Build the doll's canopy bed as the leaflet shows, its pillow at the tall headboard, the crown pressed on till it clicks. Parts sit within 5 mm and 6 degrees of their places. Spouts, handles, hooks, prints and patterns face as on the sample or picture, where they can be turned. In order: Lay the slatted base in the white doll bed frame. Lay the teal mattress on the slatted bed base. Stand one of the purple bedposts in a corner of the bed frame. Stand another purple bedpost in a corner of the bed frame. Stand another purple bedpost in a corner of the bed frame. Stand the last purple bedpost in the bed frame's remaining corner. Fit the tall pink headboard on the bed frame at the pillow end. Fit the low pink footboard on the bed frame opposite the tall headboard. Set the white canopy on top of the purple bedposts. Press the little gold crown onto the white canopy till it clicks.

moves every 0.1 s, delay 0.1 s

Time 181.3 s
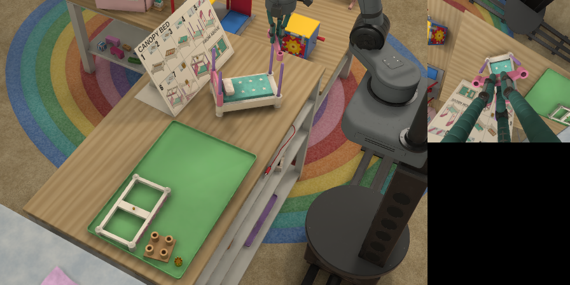C551 R552804607500600500566500425014e600704585

R500501501
R505505500
R509509500500500499500
R508509500
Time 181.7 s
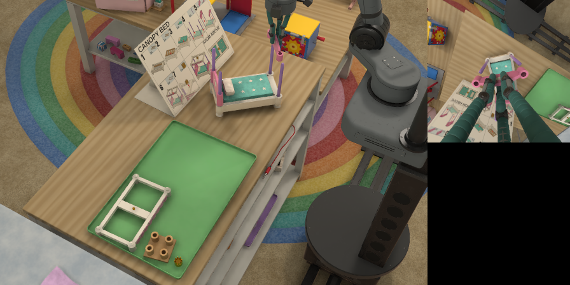C551 R553806607500600500566500425014e600704586

R505508499
R502508499
R501508499
R500508500
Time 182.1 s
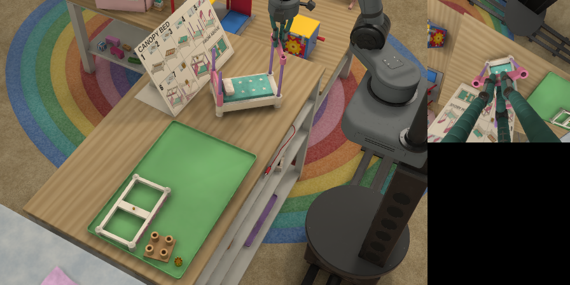C551 R555810607501600500566500425014e599704586

R500507500
R500504500
hold
R500500500
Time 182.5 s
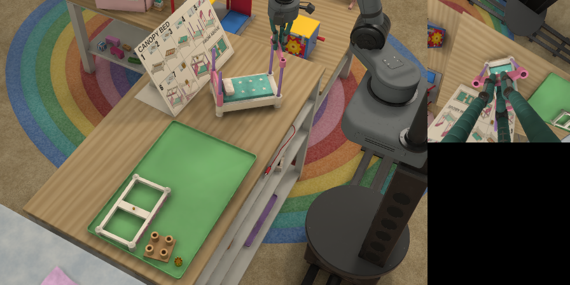C551 R555812607501600500566500425014e598704587

hold
R500502500
R500511500
R500523500
R500535501
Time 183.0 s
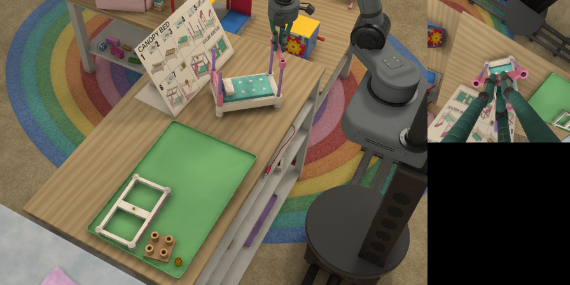C551 R555817607501600500566500425014e595706588

R500543501
R501546500
R501545500
R501541500
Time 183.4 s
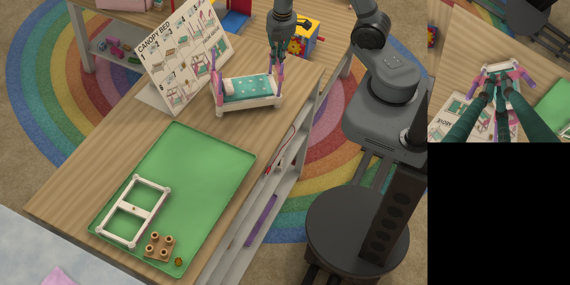C551 R555834607501600500567499425014e583713594

R501536501
R501527501501500500500
R501518501
R501509501
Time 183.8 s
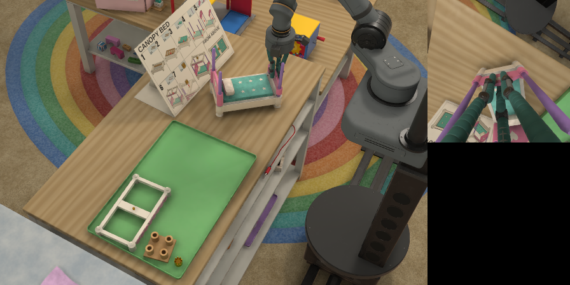C551 R555848607501600500566500425014e575721597

hold
R501501501
hold
R501501501500500499517
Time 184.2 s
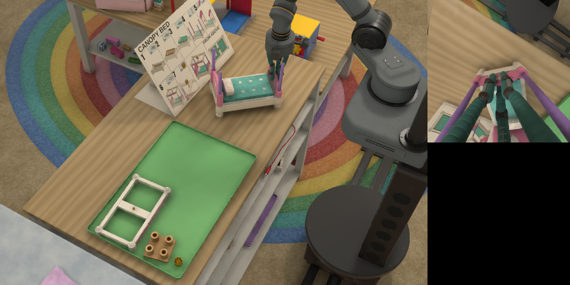C551 R555849607500600500566500425014e575721598

hold
hold
hold
hold
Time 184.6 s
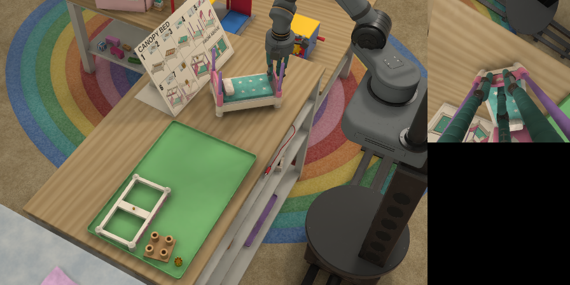C551 R556850607501600500566500425031e575721598

hold
R500498500
R500489500
R499477500
